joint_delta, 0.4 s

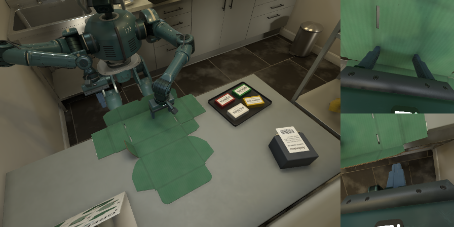R joints 133 54 -125 139 -98 68 83, 383 -194 881, 42 1 -91, 1 -100 0, 0. L joints 93 11 -97 63 -74 94 53, 509 45 817, -23 0 -97, 1 -100 0, 80. Torso joints 247. Base. Camera 1105 -164 1542, -60 26 -76, 45 89 -5

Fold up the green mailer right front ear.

R452481483474451478515500 L488495496493499494491501 T499 B500500500
